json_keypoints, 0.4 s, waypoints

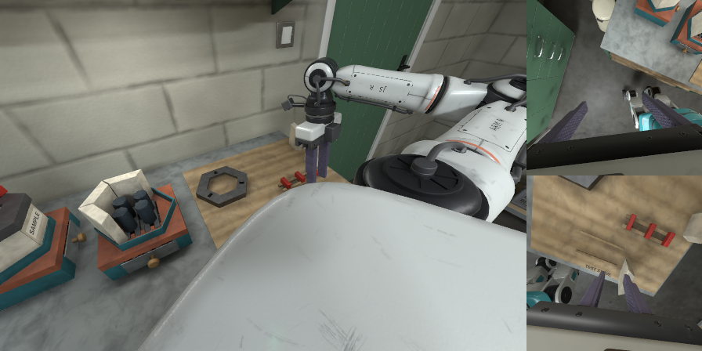R 172 -513 977, -16 6 -99, -29 -96 -1, 43. L 347 310 1255, 0 0 -100, 0 -100 0, 128. Base. Head -62 41. Camera 109 -74 1350, 35 -66 -66, -88 -47 0
{"right": {"points": [191.5, -520.3, 1095.3, 181.7, -483.5, 977.3, 163.3, -543.3, 976.7]}, "left": {"points": [347.4, 310.3, 1375.1, 347.4, 236.2, 1255.1, 347.4, 384.2, 1255.1]}, "base": [0.0, 0.0, 0.000], "head": [-1.083, 0.721]}

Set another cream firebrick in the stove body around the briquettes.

{"right": {"points": [144.1, -553.2, 1088.4, 135.7, -514.1, 971.0, 108.7, -570.5, 970.8]}, "left": {"points": [347.5, 310.3, 1375.3, 347.5, 236.3, 1255.4, 347.5, 384.3, 1255.3]}}
